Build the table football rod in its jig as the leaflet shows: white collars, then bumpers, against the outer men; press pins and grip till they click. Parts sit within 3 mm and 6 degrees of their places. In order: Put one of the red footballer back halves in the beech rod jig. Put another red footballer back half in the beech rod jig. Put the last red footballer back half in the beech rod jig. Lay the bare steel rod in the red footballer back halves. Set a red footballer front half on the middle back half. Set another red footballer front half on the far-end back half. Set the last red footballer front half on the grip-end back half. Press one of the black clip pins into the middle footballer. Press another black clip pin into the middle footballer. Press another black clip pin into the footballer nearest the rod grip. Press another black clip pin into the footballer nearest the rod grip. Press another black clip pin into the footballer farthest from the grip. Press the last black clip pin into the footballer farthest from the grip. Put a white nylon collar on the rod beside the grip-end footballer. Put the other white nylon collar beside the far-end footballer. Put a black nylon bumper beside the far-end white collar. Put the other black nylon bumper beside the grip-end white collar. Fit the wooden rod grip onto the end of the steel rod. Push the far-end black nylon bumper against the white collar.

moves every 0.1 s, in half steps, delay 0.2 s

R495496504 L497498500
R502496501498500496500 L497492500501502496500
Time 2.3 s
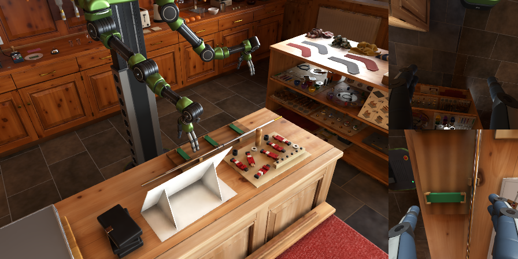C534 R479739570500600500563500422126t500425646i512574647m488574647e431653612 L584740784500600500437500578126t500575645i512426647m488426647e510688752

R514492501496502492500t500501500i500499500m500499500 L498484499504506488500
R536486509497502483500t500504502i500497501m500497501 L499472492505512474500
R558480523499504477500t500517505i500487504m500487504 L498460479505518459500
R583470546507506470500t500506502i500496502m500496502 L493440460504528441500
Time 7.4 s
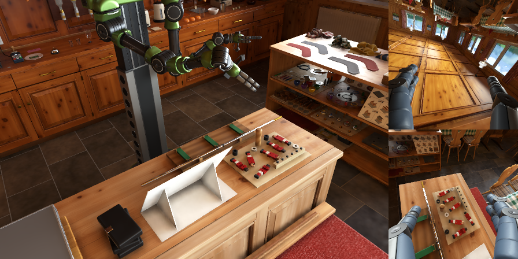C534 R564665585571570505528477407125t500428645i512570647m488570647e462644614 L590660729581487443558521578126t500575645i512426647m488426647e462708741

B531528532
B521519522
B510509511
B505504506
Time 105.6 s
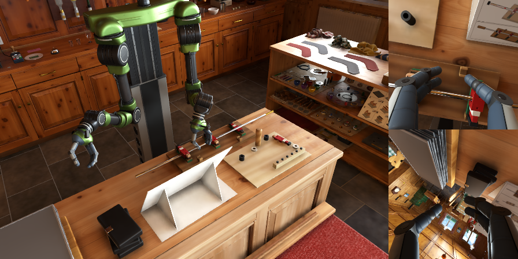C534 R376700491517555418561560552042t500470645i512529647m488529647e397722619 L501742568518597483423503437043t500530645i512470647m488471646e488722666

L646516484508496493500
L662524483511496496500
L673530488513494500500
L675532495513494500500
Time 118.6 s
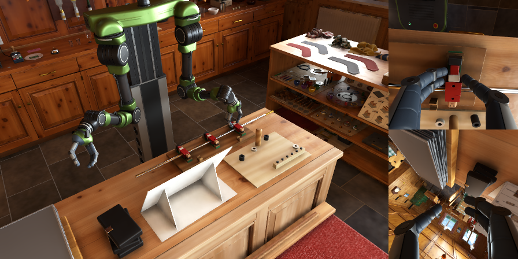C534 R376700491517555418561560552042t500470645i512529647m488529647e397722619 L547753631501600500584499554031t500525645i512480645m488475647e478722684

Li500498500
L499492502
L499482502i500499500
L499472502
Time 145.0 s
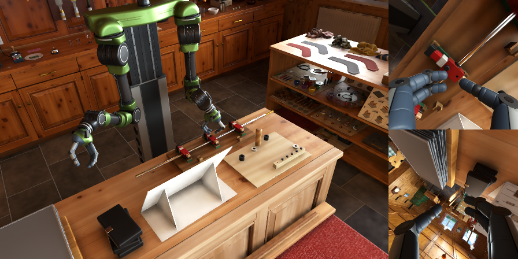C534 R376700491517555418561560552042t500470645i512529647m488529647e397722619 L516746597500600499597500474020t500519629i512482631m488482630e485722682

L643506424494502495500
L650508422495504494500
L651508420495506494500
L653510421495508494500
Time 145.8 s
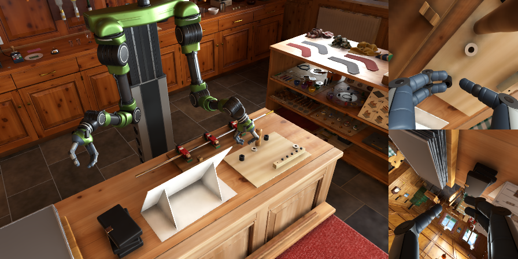C534 R376700491517555418561560552042t500470645i512529647m488529647e397722619 L560749572503600494595495471020t500519629i512482631m488482630e498720654

L644518423503514500500
L635516428503514502500
L618516441505512504500
L598514451506510505500
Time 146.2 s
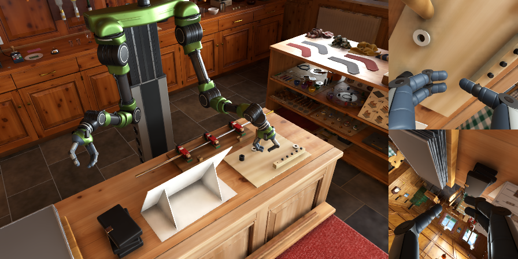C534 R376700491517555418561560552042t500470645i512529647m488529647e397722619 L584753560503600496593495463020t500519629i512482631m488482630e512712638

L567516467505508504500
L540516480503506502500
L519514491
L508510496
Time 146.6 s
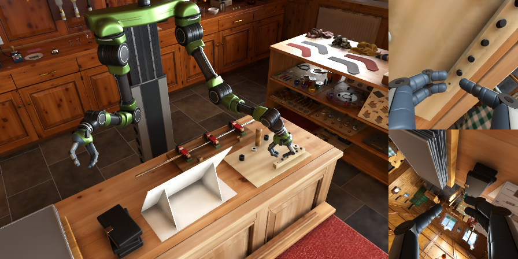C534 R376700491517555418561560552042t500470645i512529647m488529647e397722619 L599755552500600500591500458020t500519629i512482631m488482630e526699626

L504506498
L503502500500500500500
hold
L499500502
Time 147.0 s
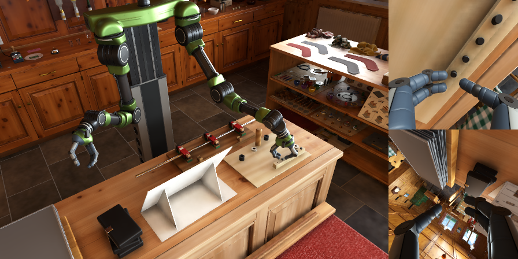C534 R376700491517555418561560552042t500470645i512529647m488529647e397722619 L601757551500600500590500457020t500519629i512482631m488482630e529696624

hold
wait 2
L498504503
L496508502
L495512504
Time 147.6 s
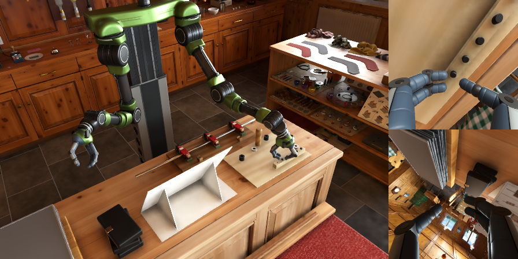C534 R376700491517555418561560552042t500470645i512529647m488529647e397722619 L601758551500600500590500457020t500519629i512482631m488482630e529696624

L498510503
L498508503
Lt500496500i500504500m500504500
L499502502i500505500m500505500
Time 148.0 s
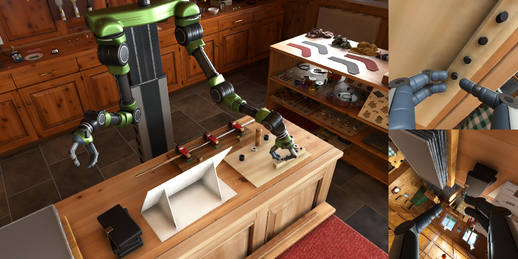C534 R376700491517555418561560552042t500470645i512529647m488529647e397722619 L601759551500600500590500457020t500519629i512482631m488482630e529696624

Lt500496500i500505500
Lt500496500i500505500m500505500
Lt500496500i500505500m500505500
Lt500496500i500505500m500505500
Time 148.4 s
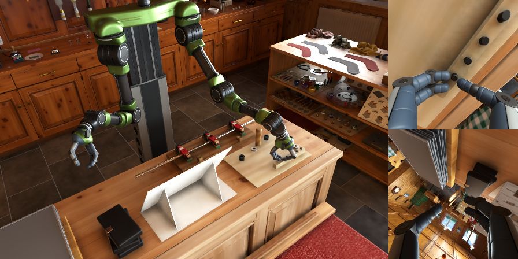C534 R376700491517555418561560552042t500470645i512529647m488529647e397722619 L601760551500600500590500457011t500515629i512487631m488487630e529696624

Lt500496500i500505500m500505500
Lt500501500i500500499m500505500
Lt500499500i500501499m500499500
Lt500498498i500503498m500500499
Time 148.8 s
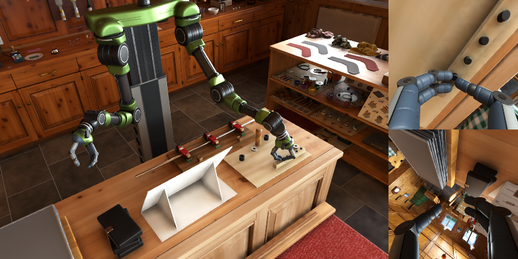C534 R376700491517555418561560552042t500470645i512529647m488529647e397722619 L601760551500600500590500457003t500511630i512490632m488492630e529696624

Li500503499
L499494502t500498499
L499490502
L499486502
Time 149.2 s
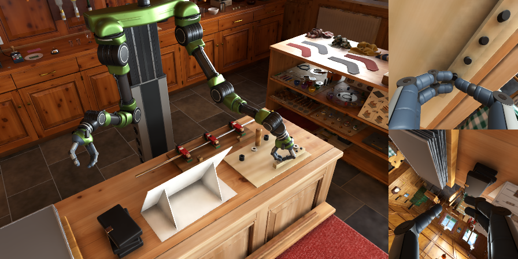C534 R376700491517555418561560552042t500470645i512529647m488529647e397722619 L601760551500600500590500457002t500511629i512490631m488493630e529696624

L500484503
L500486503
L500488503
hold
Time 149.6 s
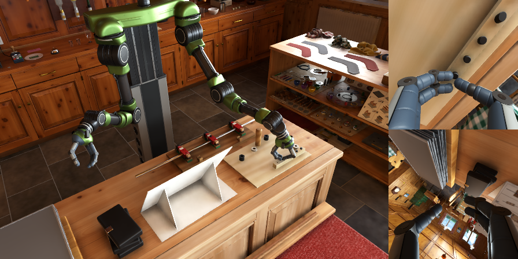C534 R376700491517555418561560552042t500470645i512529647m488529647e397722619 L601758551500600500590500457001t500510629i512491631m488493630e529696624

hold
hold
hold
hold
hold
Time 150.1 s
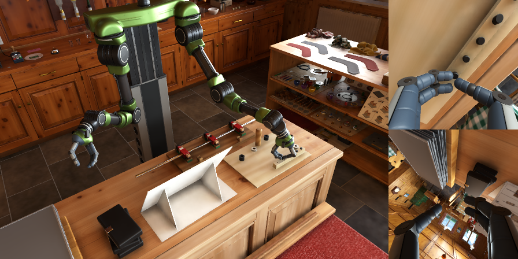C534 R376700491517555418561560552042t500470645i512529647m488529647e397722619 L601757551500600500590500457001t500510629i512491631m488493630e529696624

hold
L498502503
L498506503
Li500501500
L499504502t500501500i500499500m500499500
Lt500503500i500498500m500497500
Lt500504500i500496500m500496500
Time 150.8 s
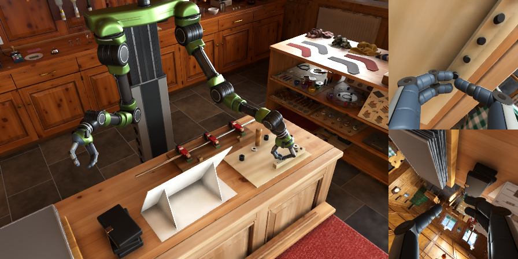C534 R376700491517555418561560552042t500470645i512529647m488529647e397722619 L601758551500600500590500457001t500510629i512491631m488493630e529696624

Lt500508501i500491500m500491501
Lm500492501
Li500495500
Lm500497500
